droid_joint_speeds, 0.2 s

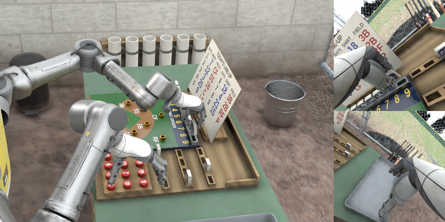R joints 82 88 -36 111 -88 97 -135, 494 -301 1190, 0 0 -100, 100 0 0, 104, tips 9 -10 133, 25 112 135, 7 113 135, -11 113 131. L joints 78 55 -75 100 45 -68 70, 782 199 957, 16 8 -98, -99 1 -16, 7, tips 17 -38 134, 25 -62 135, 6 -61 135, -11 -47 60. Torso joints 620. Base. Camera 364 -1216 2039, 18 80 -57, 98 -18 5

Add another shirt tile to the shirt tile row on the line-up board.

[0.00, 0.00, 0.00, 0.00, 0.00, 0.00, 0.00, 0.00, 0.000, 0.000, 0.000, 0.000, 0.000, 0.000, 0.000, 0.000, 0.000, 0.000, 0.000, 0.000, -0.06, 0.00, -0.02, 0.03, -0.15, 0.02, 0.06, 1.00, 0.000, 0.000, 0.000, 0.000, 0.000, 0.000, 0.000, 0.000, 0.000, 0.000, 0.000, 0.000, 0.000, 0.000, 0.000, 0.00]
